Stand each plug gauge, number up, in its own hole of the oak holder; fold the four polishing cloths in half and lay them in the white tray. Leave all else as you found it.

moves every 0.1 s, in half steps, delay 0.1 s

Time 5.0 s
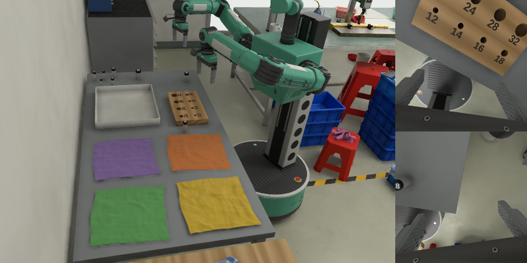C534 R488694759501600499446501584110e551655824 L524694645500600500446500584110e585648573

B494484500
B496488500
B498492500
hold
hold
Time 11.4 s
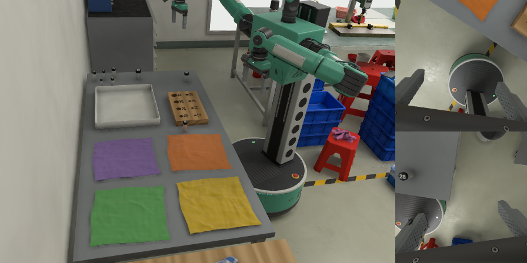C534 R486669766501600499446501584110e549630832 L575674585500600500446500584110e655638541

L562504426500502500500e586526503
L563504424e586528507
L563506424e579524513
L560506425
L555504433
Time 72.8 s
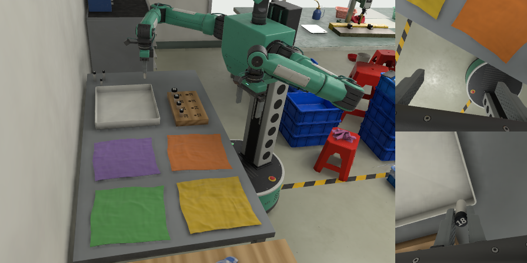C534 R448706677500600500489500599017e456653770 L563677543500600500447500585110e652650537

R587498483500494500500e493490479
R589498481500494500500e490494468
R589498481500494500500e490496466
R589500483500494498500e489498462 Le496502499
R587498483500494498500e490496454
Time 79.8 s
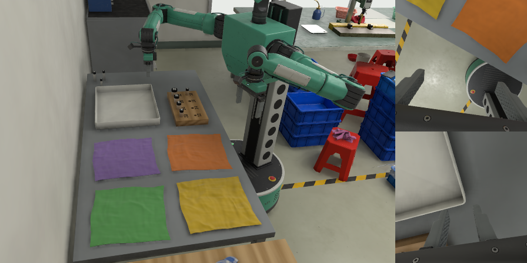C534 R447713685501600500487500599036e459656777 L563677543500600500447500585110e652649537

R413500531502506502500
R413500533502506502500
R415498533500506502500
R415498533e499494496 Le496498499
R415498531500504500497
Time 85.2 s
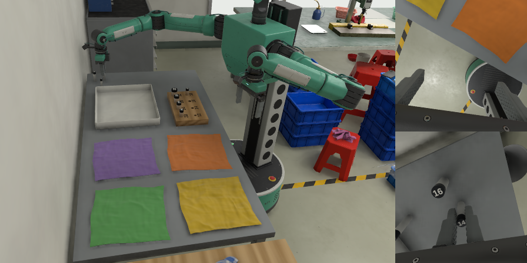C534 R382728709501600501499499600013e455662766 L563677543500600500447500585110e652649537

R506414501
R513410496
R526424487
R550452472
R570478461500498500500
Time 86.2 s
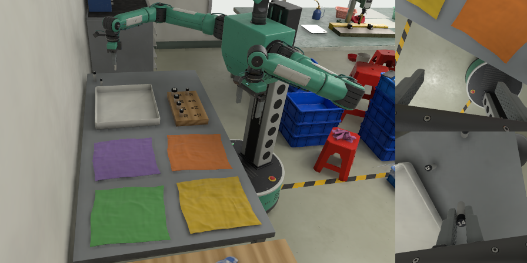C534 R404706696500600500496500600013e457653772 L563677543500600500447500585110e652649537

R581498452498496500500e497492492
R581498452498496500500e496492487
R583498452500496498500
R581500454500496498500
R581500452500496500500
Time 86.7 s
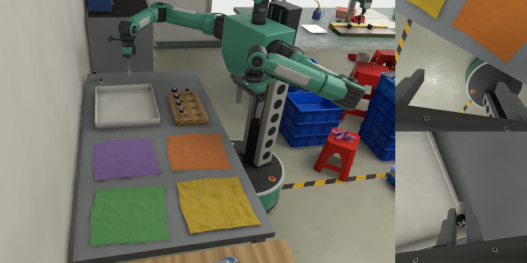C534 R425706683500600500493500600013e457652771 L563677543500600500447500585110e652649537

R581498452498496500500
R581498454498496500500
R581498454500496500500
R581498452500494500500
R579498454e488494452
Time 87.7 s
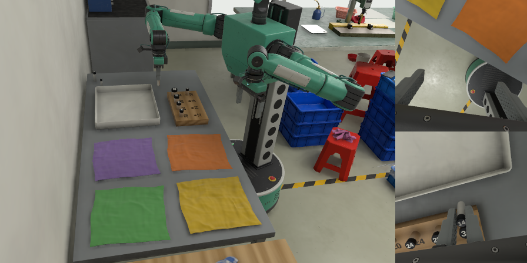C534 R467706657499600500486500599013e451651749 L563677543500600500447500585110e652650537

R581498454498496500500
R581498454498496498500
R581498454500496498500
R581500454500496500500e507492416
R581500454498496500500
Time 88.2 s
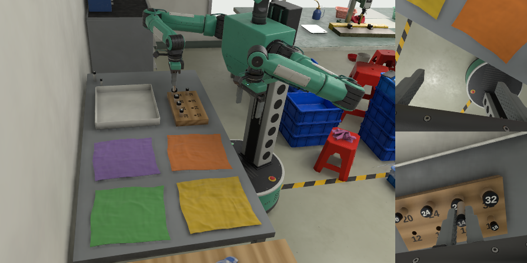C534 R488706644500600500482500598013e451651730 L563677543500600500447500585110e652649537

R578500456498496500500
R572512459500496500500
R561526464500496500500
R546542474
R530550486
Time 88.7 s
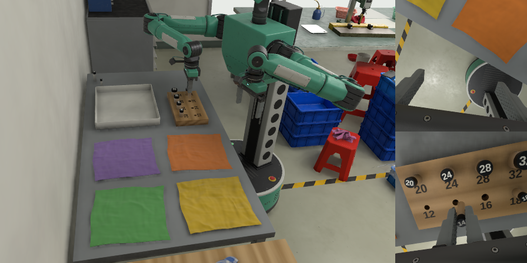C534 R507709632500600500478500598013e454651709 L563677543500600500447500585110e652649537

R515542496
R504528501
R500512502
hold
hold
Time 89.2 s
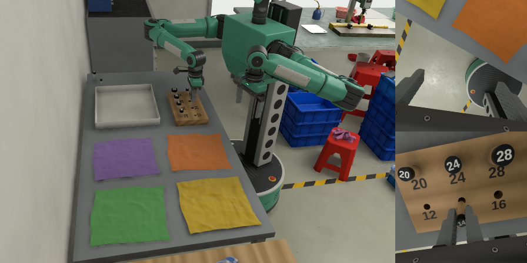C534 R511718630500600500478500598013e456657704 L563677543500600500447500585110e652649537

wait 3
R499498504
hold
R499498504
hold
hold
R501500504
R501502504
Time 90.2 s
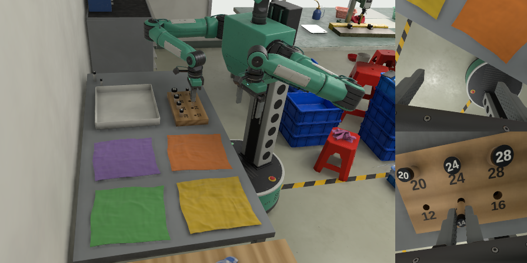C534 R511718630500600500478500598013e456657705 L563677543500600500447500585110e652649537

hold
R500502502
R500502502
R500504502
R502504502
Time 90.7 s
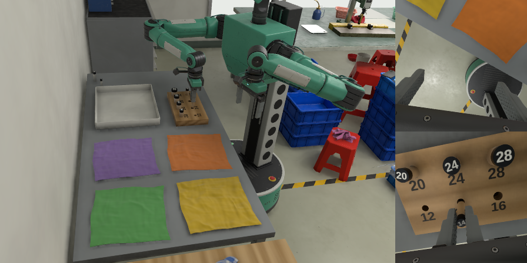C534 R511719630500600500478500598013e455657705 L563677543500600500447500585110e652649537

R502504502
hold
hold
hold
R500502502
R500508502
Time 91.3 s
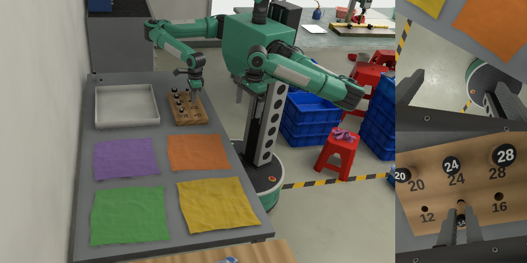C534 R511720630500600500478500598013e456658705 L563677543500600500447500585110e652649537

R502514502
R503516504
R503512504
R503510504
R504506502
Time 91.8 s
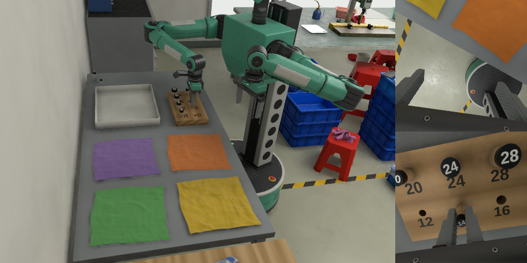C534 R511724630499600500478500598013e456659705 L563677543500600500447500585110e652649537

R504504502
hold
hold
hold
R504500502500500498519
hold
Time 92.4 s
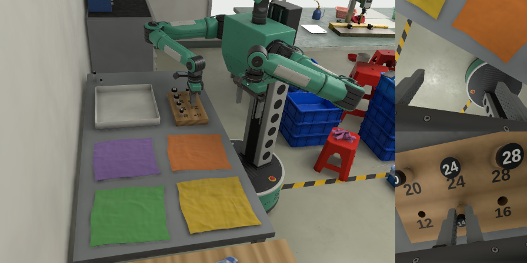C534 R511725630499600500478500598013e456660704 L563677543500600500447500585110e652649537

hold
hold
hold
R499498504
R499490504
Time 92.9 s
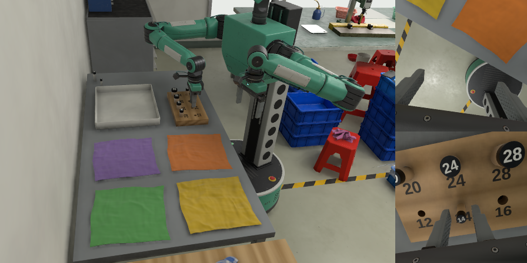C534 R511725630500600500478500598032e456660704 L563677543500600500447500585110e652649537

R500478502
R493460507
R478440515
R456442527
R435464538500502498500e483476568
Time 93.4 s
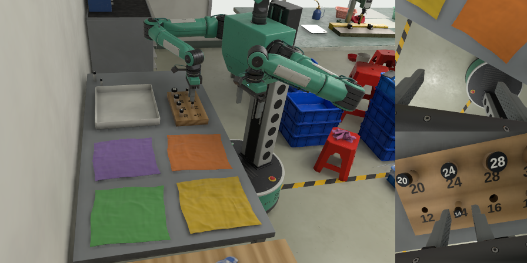C534 R508715632500600500478500598032e455656707 L563677543500600500447500585110e652649537

R417486546
R413496549500504500500
R413498549500504500500
R413498549500504500500
R415500547500504500500
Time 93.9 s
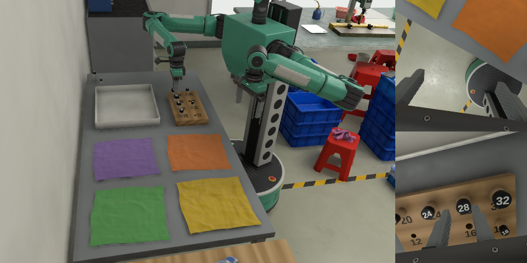C534 R486712643501600499481501598032e451653728 L563677543500600500447500585110e652649537

R413500547500504500500
R413500547500504500500
R413498549502504502500
R413498549502506502500e507494557
R415498547500506500500 Le494496499
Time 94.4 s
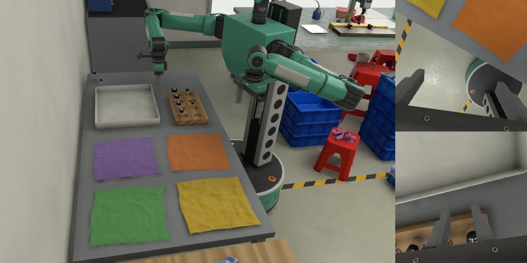C534 R463713656501600500485500599032e451655747 L563677543500600500447500585110e652649537

R413498547
R415498547500504500500
R415502547
R413498547500504502500
R413498547500506502503
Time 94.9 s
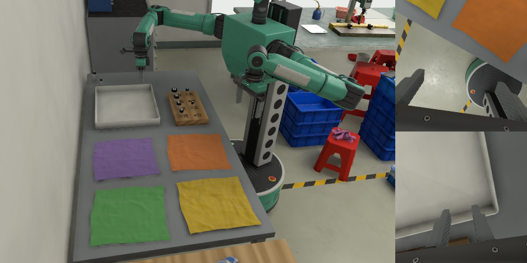C534 R440713668501600500488501599032e453654759 L563677543500600500447500585110e652649537

R413498547
R413498547500504500500
R413500547500504500500
R413500547500506502500
R415498545
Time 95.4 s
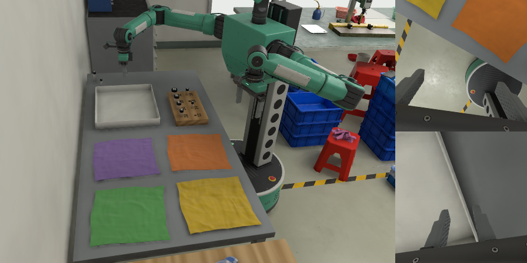C534 R417713680501600499493501600035e455655765 L563677543500600500447500585110e652649537

R415498545500504500500
R413498547500504500500
R413498547500506502500
R415498545
R415500545502504502500
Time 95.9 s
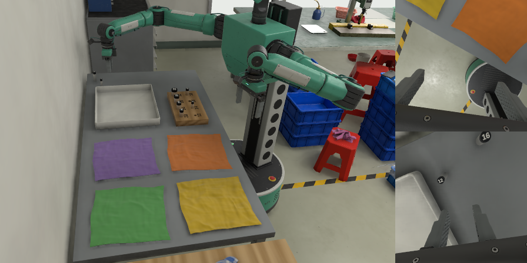C534 R394713692501600499497501600035e454656764 L563677543500600500447500585110e652649537

R415504545502504500500
R420508542
R433514536
R450514528500500502500
R467512520
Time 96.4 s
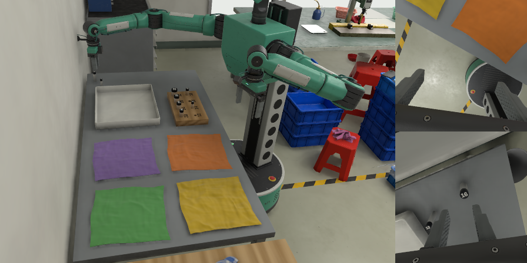C534 R374716703502600500499500600035e452657754 L563677543500600500447500585110e652649537

R483504510
R493500505
hold
R502498500
hold
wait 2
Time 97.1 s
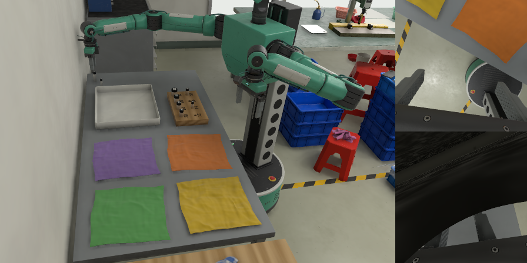C534 R370717705501600500499500600035e451658750 L563677543500600500447500585110e652649537

R502498498
hold
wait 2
R504506501
R504516501
R504528501
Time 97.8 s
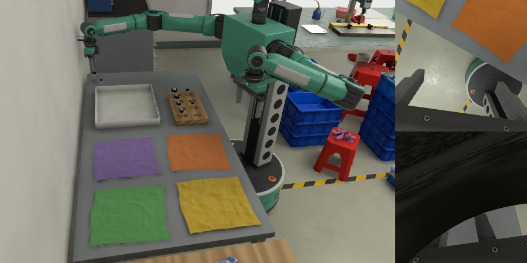C534 R370718704501600500499500600035e451658750 L563677543500600500447500585110e652649537

R504538502500500502500
R504538502
R502532502
R502522500
R502514500
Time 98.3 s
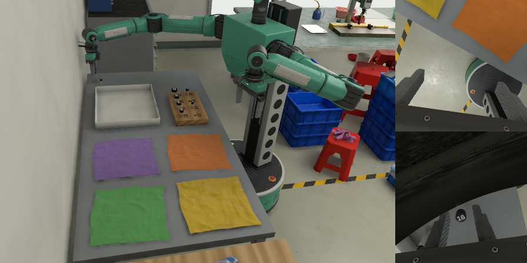C534 R370727705500600500499500600035e452662750 L563677543500600500447500585110e652649537

hold
hold
R504498501500500500494
hold
R502498502500500500494
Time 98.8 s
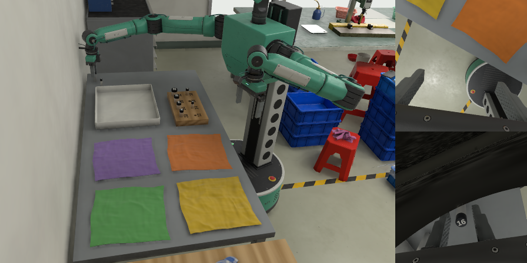C534 R370729704500600500499500600029e452663750 L563677543500600500447500585110e652649537

hold
R502498500500500500494
hold
R502498500500500500494
hold
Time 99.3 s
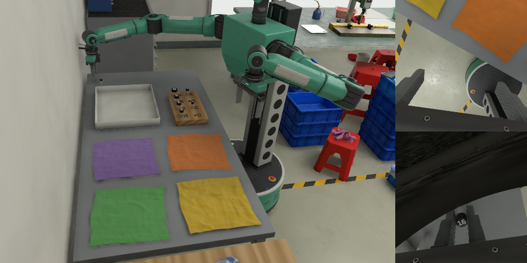C534 R370729704500600500499500600017e452663750 L563677543500600500447500585110e652649537

hold
hold
R502480502500500500495
R502460502500500500504
R502434502e498464498
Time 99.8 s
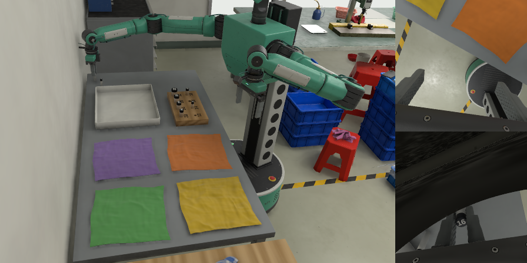C534 R370727704500600500499500600015e452663750 L563677543500600500447500585110e652649537

R506416501
R514410498
R527422491
R551452482
R572476473500498500500
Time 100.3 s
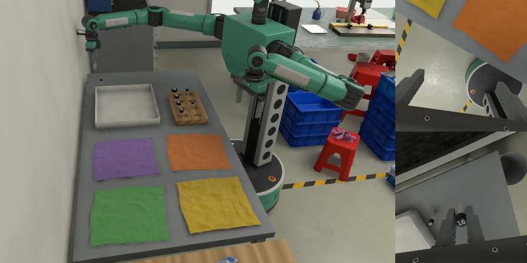C534 R374707703500600500499500600015e452653753 L563677543500600500447500585110e652649537

R585492469500496500500
R587496467500496500500
R587500465500496500500
R589500465
R589498465498496498500
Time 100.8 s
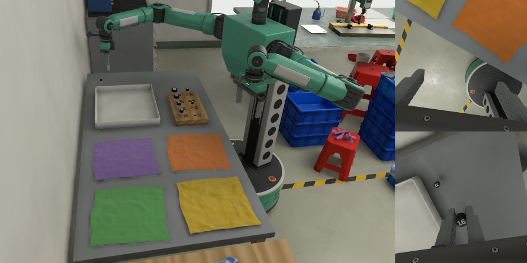C534 R395706694499600500496500600015e455652765 L563677543500600500447500585110e652649537

R587498467498496498500
R587500465500496498500
R587500465500496500500
R587498465500496500500
R587498467500496498500e499494496
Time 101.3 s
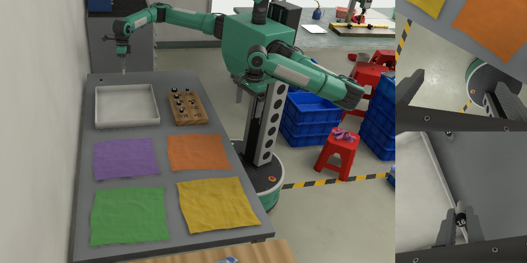C534 R418706685499600500492500600015e456652770 L563677543500600500447500585110e652649537

R587498467500496498500
R587498467498496500500
R587500465498496500500
R587500465500496500500
R585498465500496500500
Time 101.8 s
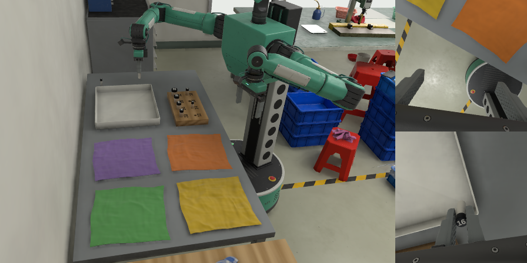C534 R440706675499600500489500599015e456652768 L563677543500600500447500585110e652649537

R585498467500496498500
R585498467500496498500e490490466
R585498467500496500500
R585498467500496500500
R585498467498496500500
